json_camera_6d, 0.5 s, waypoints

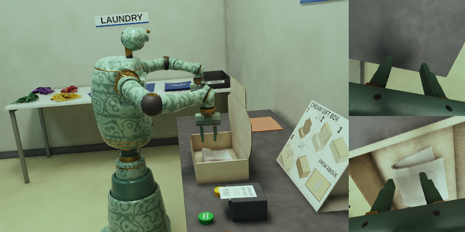R 161 107 1587, 7 96 27, 100 -6 -6, 46. L 165 -94 2200, 8 96 27, -100 8 0, 50. Base. Camera 638, -8 -96 -27
{"right": {"position": [0.161, 0.107, 1.587], "rotation": [0.041, -0.269, 0.962, 0.997, -0.056, -0.058], "gripper": 0.046}, "left": {"position": [0.165, -0.094, 2.200], "rotation": [0.020, 0.267, -0.963, -0.997, 0.078, 0.001], "gripper": 0.050}, "base": [0.000, 0.000, 0.000]}

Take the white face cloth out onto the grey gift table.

{"right": {"position": [0.166, 0.161, 1.604], "rotation": [-0.014, -0.270, 0.963, 0.997, -0.074, -0.007], "gripper": 0.046}, "left": {"position": [0.165, -0.094, 2.200], "rotation": [0.020, 0.267, -0.963, -0.997, 0.078, 0.001], "gripper": 0.050}, "base": [0.000, 0.000, 0.000]}
